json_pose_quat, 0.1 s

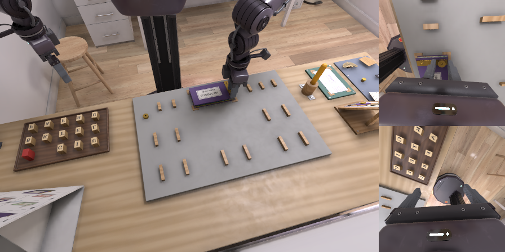R 350 -285 183, 0 0 -100, -76 -65 0, 110. L 351 284 55, 1 0 -100, 100 9 1, 30. Base. Camera 871 122 629, -54 0 -84, 3 100 -2
{"right": {"position": [0.350, -0.285, 0.183], "rotation": [0.001, 0.907, -0.421, -0.002], "gripper": 0.110}, "left": {"position": [0.351, 0.284, 0.055], "rotation": [0.002, 0.676, 0.737, 0.003], "gripper": 0.030}, "base": [0.000, 0.000, 0.000]}

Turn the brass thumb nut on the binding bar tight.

{"right": {"position": [0.350, -0.284, 0.184]}, "left": {"position": [0.351, 0.285, 0.055], "rotation": [0.002, 0.675, 0.738, 0.003], "gripper": 0.033}}
